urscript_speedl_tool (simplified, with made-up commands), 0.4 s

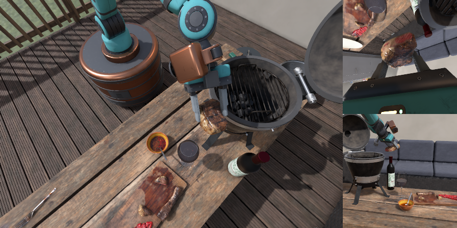R 85 378 186, 16 67 -73, 98 0 22, 63. Camera 794, -5 89 45, 100 6 0

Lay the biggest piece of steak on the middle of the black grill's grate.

speedl(in_tool([0.068, 0.218, -0.057, -0.18, 0.07, -0.19]), a=5)
rq_move(115)
